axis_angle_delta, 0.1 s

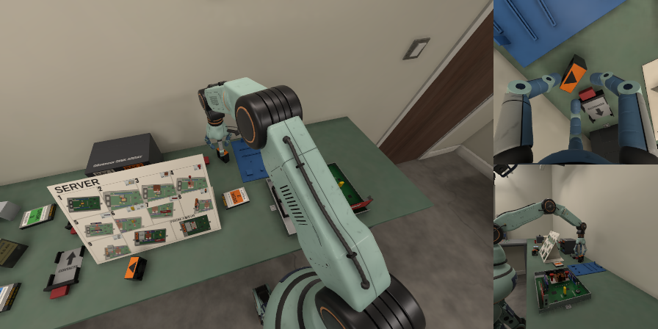R 621 149 84, 0 0 -100, -49 87 0, 51, tips 0 -34 146, 29 17 146, -29 17 146. Base. Camera 42 189 695, 59 -17 -79, -27 -96 0

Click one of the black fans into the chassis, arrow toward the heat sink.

position: -0.1 0.0 -1.6; gripper: 5.2; thumb: 0.0 0.0 0.0; index: 0.0 0.0 -0.1; middle: 0.0 0.0 0.0
base: 0.0 0.0 0.0
